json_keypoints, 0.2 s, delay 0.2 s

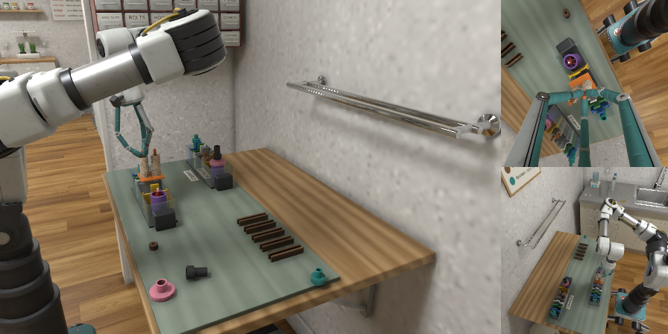R 355 57 972, 13 0 -99, -50 86 -7, 4, tips 0 -8 199, 7 4 200, -8 4 199. Base. Camera 185 -972 1332, 41 83 -38, 90 -44 0
{"arm": {"points": [339.2, 56.8, 1091.0, 360.8, 46.3, 972.8, 348.9, 66.9, 971.2], "thumb": [0.0, -7.8, 199.2], "index": [7.1, 4.3, 199.5], "middle": [-7.6, 4.3, 199.1]}, "base": [0.0, 0.0, 0.000]}

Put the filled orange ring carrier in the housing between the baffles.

{"arm": {"points": [336.8, 57.8, 1073.5, 359.8, 48.5, 955.7, 349.9, 65.8, 954.1], "thumb": [0.0, 0.9, 196.2], "index": [-5.6, -3.5, 194.6], "middle": [4.2, -1.8, 194.3]}, "base": [-0.1, 0.1, 0.000]}
